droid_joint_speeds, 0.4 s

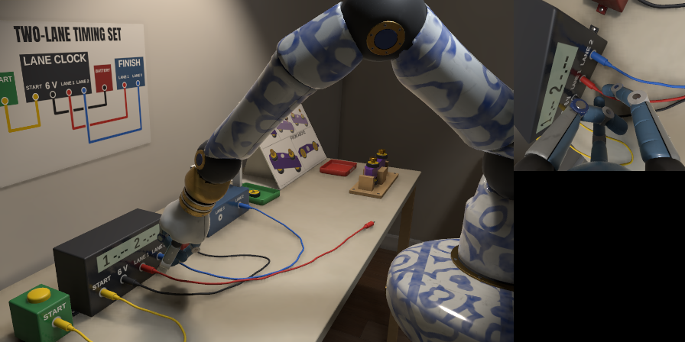R joints -52 49 -41 104 62 15 157, 619 155 61, 51 -4 -86, -86 8 -51, 21, tips 0 28 100, 12 7 147, -12 6 147. Torso joints 509. Base. Camera 130 744 475, 43 -85 -30, -89 -45 1

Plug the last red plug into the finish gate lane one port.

[0.94, -0.66, 0.99, 0.69, 0.02, -1.07, -0.39, 0.86, 0.000, 0.000, 0.000, 0.000, 0.000, 0.000, 0.000, 0.000, 0.000, 0.000, 0.000, 0.000, 0.000]
